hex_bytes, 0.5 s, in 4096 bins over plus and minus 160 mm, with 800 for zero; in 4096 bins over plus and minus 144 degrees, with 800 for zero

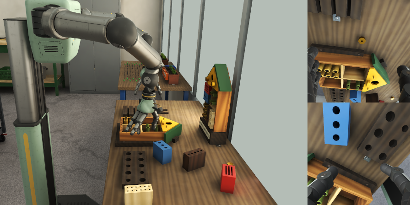R -15 519 1103, -4 100 -4, -74 -6 -67, 71, tips 0 -45 145, 23 102 129, 0 44 147, -23 97 134. L -17 477 1530, 4 95 -30, 99 0 15, 126, tips 0 75 145, 23 -74 147, 0 -74 147, -23 -74 147. Base. Camera 659, 1 33 94, 100 -4 0

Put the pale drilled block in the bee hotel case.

C54C3A84680F7F28962218007487F78008008008008AC7F78007F480A7FF7FF800800800800000800800800800800800800800800800800800800800800
